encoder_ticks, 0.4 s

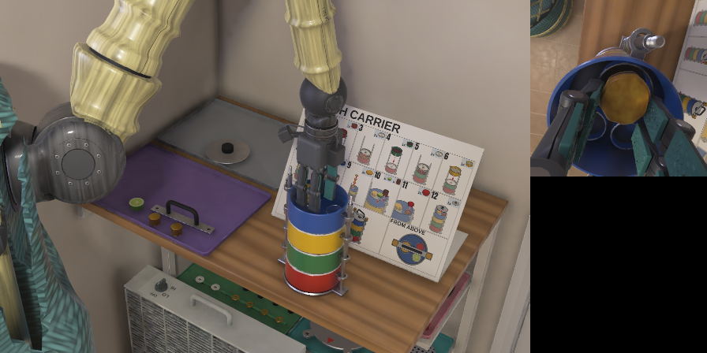R joints 163 31 -63 132 11 -13 65, 257 -658 1079, 1 -1 -100, 61 -79 1, 41. Torso joints 815. Base. Camera -882 -269 1985, 79 -20 -59, -23 -97 2
3901,2397,1335,3550,2170,1900,2789,41,815,0,0,2048

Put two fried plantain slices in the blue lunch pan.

3900,2397,1335,3550,2170,1900,2789,49,815,0,0,2048
